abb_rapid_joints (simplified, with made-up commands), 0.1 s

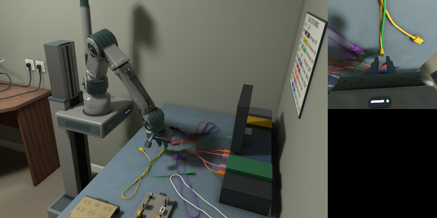R joints 50 43 29 110 11 43 -122, 491 -115 44, 2 49 -87, -100 5 0, 21. Torso joints 521. Base. Camera 838 -1073 710, -31 85 -43, 93 36 3
MoveAbsJ [49.9,43.1,28.6,110.0,10.7,43.4,-121.8], v10, fine, tool0;
g_MoveTo 20.7;
Set_torso [521.1];
Set_base [0.0,0.0,0.0];

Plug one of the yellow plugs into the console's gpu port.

MoveAbsJ [49.3,45.6,27.8,110.1,9.9,40.6,-122.2], v150, fine, tool0;
